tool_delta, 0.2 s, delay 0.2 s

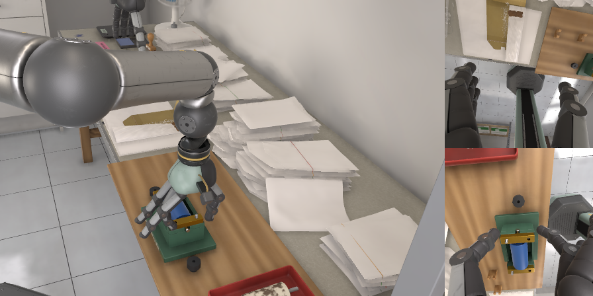R -26 602 691, -1 100 -1, -91 -1 -41, 60, tips 0 -41 145, 23 102 129, 0 37 147, -23 99 133. L -217 406 1176, 0 100 0, 48 0 -88, 126, tips 0 76 145, 23 -74 147, 0 -74 147, -23 -74 147. Base. Camera 726, 3 53 85, 100 -6 0

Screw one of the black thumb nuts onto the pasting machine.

R533503528500500499486t500507500i500500500m500490499r500504496 L500500500 B500500500
